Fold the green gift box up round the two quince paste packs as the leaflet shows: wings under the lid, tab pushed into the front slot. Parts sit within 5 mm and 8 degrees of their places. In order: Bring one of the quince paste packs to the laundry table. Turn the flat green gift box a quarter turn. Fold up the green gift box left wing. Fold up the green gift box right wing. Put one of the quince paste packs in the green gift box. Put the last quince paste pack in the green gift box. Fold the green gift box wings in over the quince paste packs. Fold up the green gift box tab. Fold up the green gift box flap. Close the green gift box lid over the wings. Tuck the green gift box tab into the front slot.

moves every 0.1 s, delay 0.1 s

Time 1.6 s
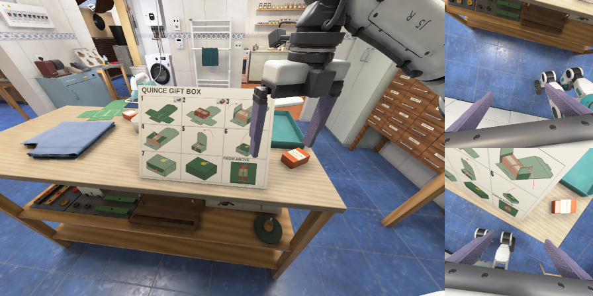C537 R534553318500600500596500526128e600520303 L387555249500600500596500526128e380509177

hold
R500498500 L500498500
R500491500e500491500 L500491500e500491500
R500483500e500482500 L500483500e500483500
R500477500e500478500 L500477500e500478500
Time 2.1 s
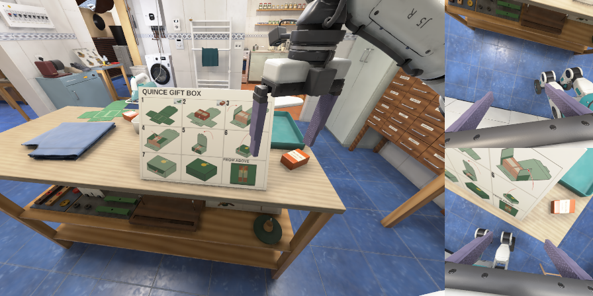C537 R534553318500600500596500526128e599521303 L387554248500600500596500526128e380510177

R500474500e499477500 L500474500e501476501
R500476500e499478500 L500476500e501477500
R500480500e500480500 L500480500e500480500
R500482500e500481500 L500481500e500481500
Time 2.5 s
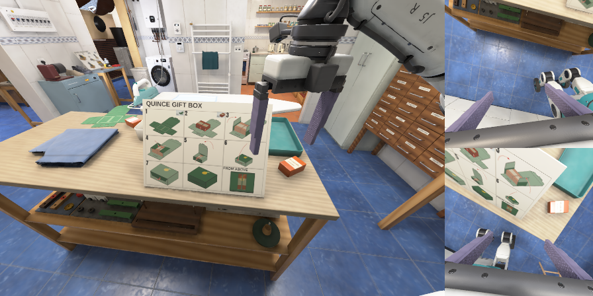C537 R534551318500600500596500526128e599520303 L387553248500600500596500527128e380509177

R500482500e500481500 L500482500e500481500
R500485500e501483500 L500486500e499483499
R500492500e502489500 L500493500e498490499
hold
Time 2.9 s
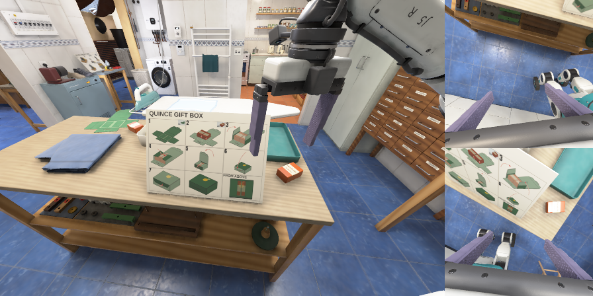C537 R534553318500600500596500526128e599520303 L387554248500600500596500526128e380509177

hold
R500500500
hold
R501501499500500500490
R509516492500498500500e516500489
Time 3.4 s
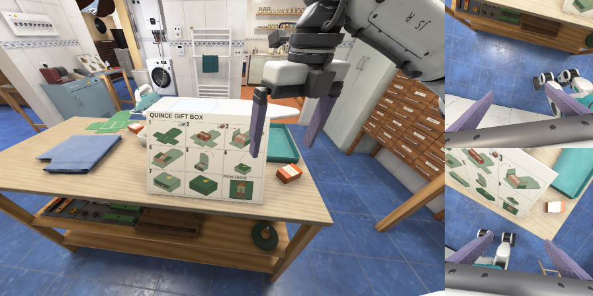C537 R534554318500600500596500526128e600520303 L387555248500600500596500526128e380509177

R520535484500496500500e532504478
R527544492500494500500e534516478
R528545508500494500500e528523482
R528544522499495500500e522524485
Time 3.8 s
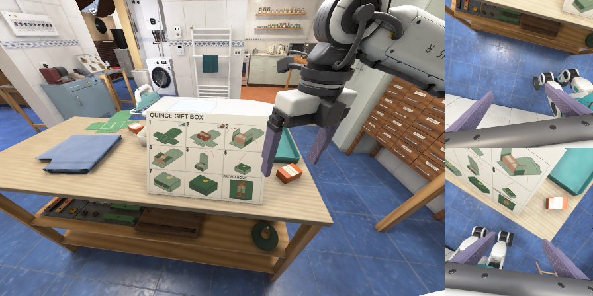C537 R541566314500600501595500532118e610523296 L387555249500600500596500526128e380509177

R529542530500495500500e518521486
R529539536500495500500
R528536541500495500500
R525532546501496500500
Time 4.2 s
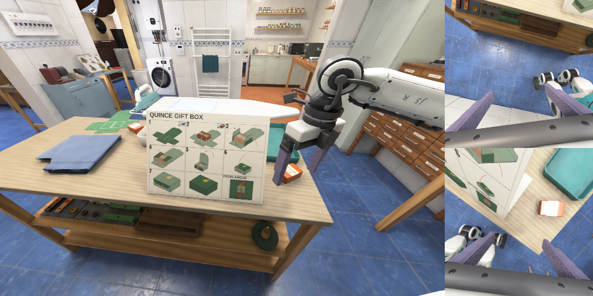C537 R554585326500600499592501539118e618532290 L387555248500600500596500526128e380509177

R523528549501497500500
R521525552501497500500
R520524553502497499500
R513515536502498499500
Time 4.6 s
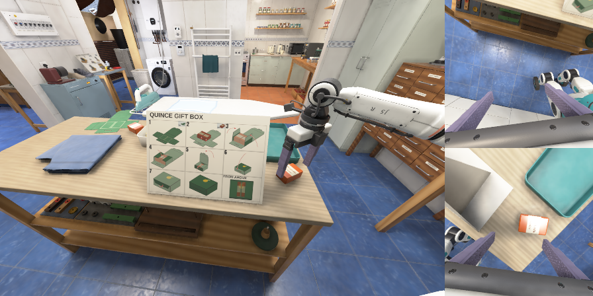C537 R565598347499600499589501545118e616537293 L387555248500600500596500526128e380509177

R504505514
R500499503
hold
hold
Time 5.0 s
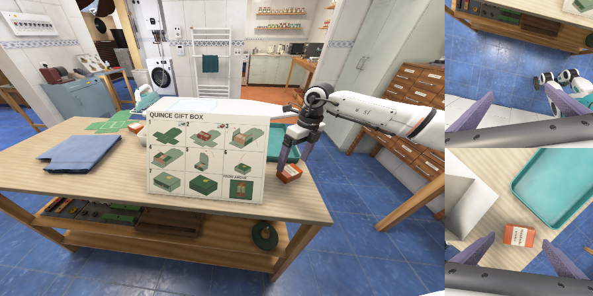C537 R568603356500600500589500546118e613538296 L387555248500600500596500526128e380509177

hold
R499499501
hold
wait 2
R500509500
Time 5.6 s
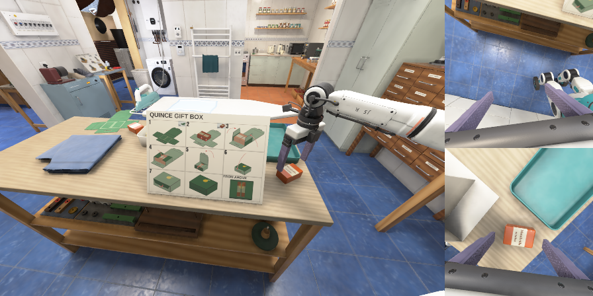C537 R568602357500600500589500546118e613538296 L387555248500600500596500526128e380509177

R500519500
R500523499
R500522500
R500522500e501503500
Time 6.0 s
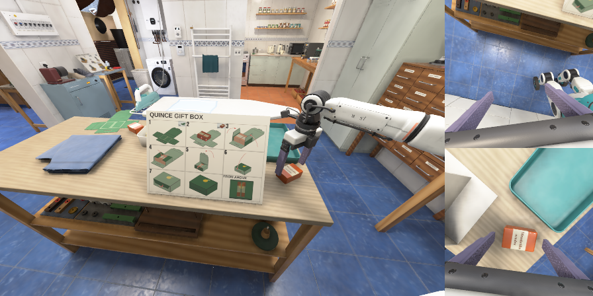C537 R568609356500600500589500546118e613540296 L387555248500600500596500526128e380509177

R500520499
R500512500
R500504500
R500500500500501500500
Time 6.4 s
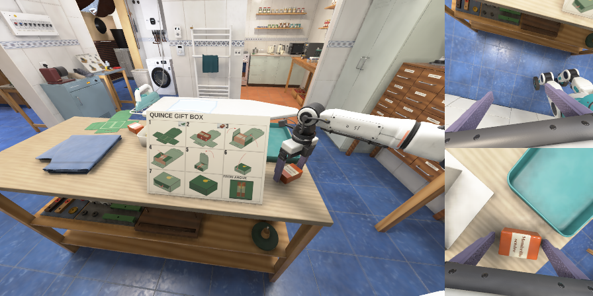C537 R568617356500600500589500546118e613542296 L387555248500600500596500526128e380509177

hold
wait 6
R500500500500500500465 L500500500500500500460
L500500500500500500460
L500500500500500500460
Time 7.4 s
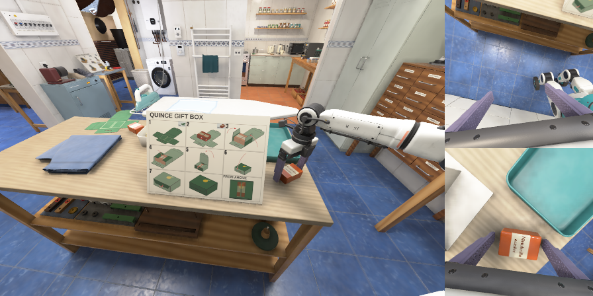C537 R568617356500600500589500545118e613542297 L387555248500600500596500526128e380509177

L500500500500500500460
L500500500500500500460
L500500500500500500460
R500500500500500500495 L500500500500500500460
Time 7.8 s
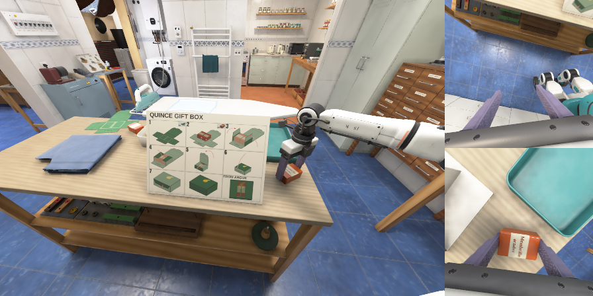C537 R568617356500600500589500545088e613542297 L387555248500600500596500526076e380509177

L500500500500500500460
L500500500500500500465
hold
hold
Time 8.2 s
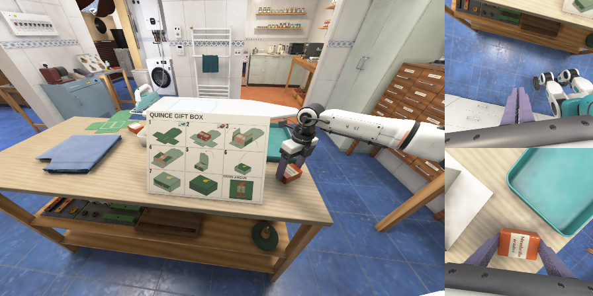C537 R568617356500600500589500545088e613542296 L387555248500600500596500526000e380509177

hold
R500490500 L508503505501498496500
R500473500 L523509513504494489500
R498462496 L541513523506488480500
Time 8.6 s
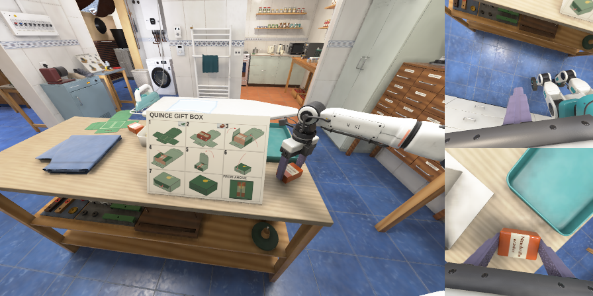C537 R568614356500600500589500545088e613541296 L390556250505600502596495529000e379509177

R496464487500501500500 L558513531506481470500e489519506
R492474474500503500500 L568506535504477464500e489522506
R486485458499506500500 L569495535501475461500e491521504
R481491448499507500500 L563485534497474460500
